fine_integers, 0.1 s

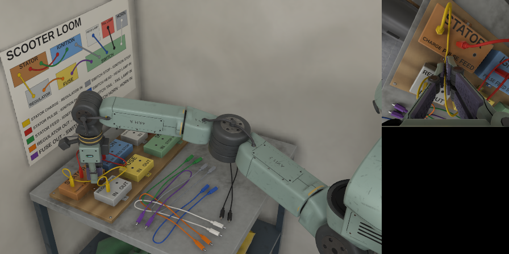R 914 123 62, 12 -3 -99, 67 -73 10, 2. Base. Camera 67 708 892, 53 -64 -56, -77 -64 -1
91434,12259,6188,28576,11190,1555,198,0,0,0

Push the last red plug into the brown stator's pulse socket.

90919,12544,6183,28940,10466,1627,0,-10,2,0
